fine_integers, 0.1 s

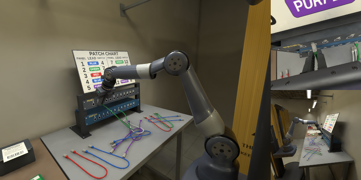R 677 147 1043, 55 4 -84, 7 -100 -1, 10. Base. Camera -25 585 1298, 66 -71 -22, -74 -68 -3
67710,14688,104251,-29835,-995,-8920,1049,0,0,0

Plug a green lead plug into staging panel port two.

67899,14394,104065,-29818,-987,-8957,44,0,0,0
